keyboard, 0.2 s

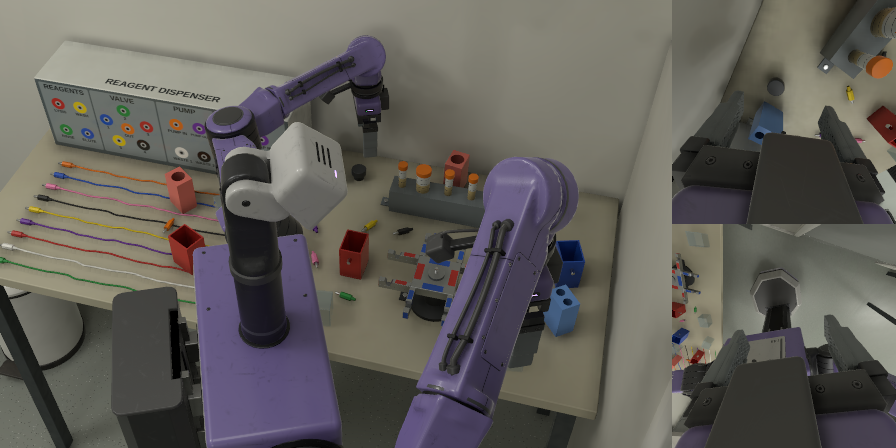R 183 854 648, 0 100 0, 16 0 -99, 94. L 40 1281 1479, 2 100 -2, 10 -2 -99, 94. Base. Camera 1414, -2 72 69, 100 2 0

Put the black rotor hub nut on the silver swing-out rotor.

L> a7 f2 w3
